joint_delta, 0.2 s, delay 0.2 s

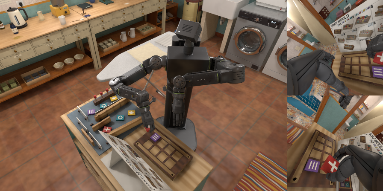R joints 42 61 -34 123 64 -77 22, 481 -230 978, -1 0 -100, 90 44 -1, 41, tips 12 11 105, 20 64 105, 5 64 105, -9 36 47, -18 35 43. L joints 117 5 -100 96 79 -81 93, 489 -91 1093, 0 0 -100, -100 0 0, 81, tips 13 10 103, 18 -89 104, 3 -90 105, -11 -90 102, -24 -88 86. Torso joints 705. Base. Camera 1194 -193 1936, -72 -7 -70, -8 100 -2

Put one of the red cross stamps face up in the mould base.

R674342280348496563420485t502524495i499488498m500487496r500500500l500499501 L500499500500500500501500 B500500500
